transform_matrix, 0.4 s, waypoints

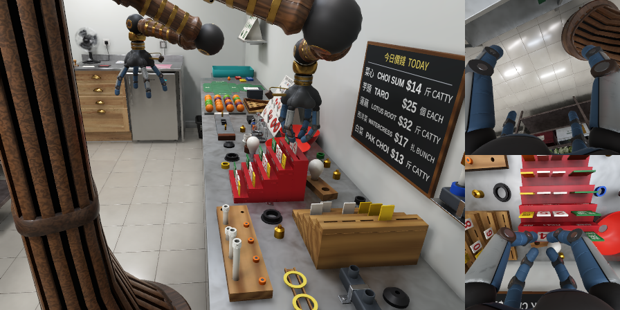R 643 -197 222, -2 -1 -100, 94 34 -2, 33, tips 0 -27 178, 25 0 178, 0 25 178, -26 0 178. L 299 503 278, 0 0 -100, 0 -100 0, 195, tips 0 110 179, 110 0 179, 0 -110 179, -110 0 179. Base. Camera -86 -1006 602, 46 79 -39, 87 -50 2
right matrix: -0.339 0.941 -0.016 0.643 0.941 0.339 -0.010 -0.197 -0.004 -0.019 -1.000 0.222; gripper: 0.033; thumb: 0.000 -0.027 0.178; index: 0.025 0.000 0.178; middle: 0.000 0.025 0.178; ring: -0.026 0.000 0.178
left matrix: 1.000 0.000 -0.002 0.299 0.000 -1.000 0.001 0.503 -0.002 -0.001 -1.000 0.278; gripper: 0.195; thumb: 0.000 0.110 0.179; index: 0.110 0.000 0.179; middle: 0.000 -0.110 0.179; ring: -0.110 0.000 0.179
base: 0.000 0.000 0.000

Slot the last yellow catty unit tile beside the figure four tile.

right matrix: 0.009 1.000 -0.019 0.641 1.000 -0.009 -0.004 -0.276 -0.004 -0.019 -1.000 0.247; gripper: 0.036; thumb: 0.000 -0.028 0.178; index: 0.027 0.000 0.178; middle: 0.000 0.028 0.179; ring: -0.029 0.000 0.179
left matrix: 1.000 0.000 -0.001 0.299 0.000 -1.000 0.001 0.503 -0.001 -0.001 -1.000 0.278
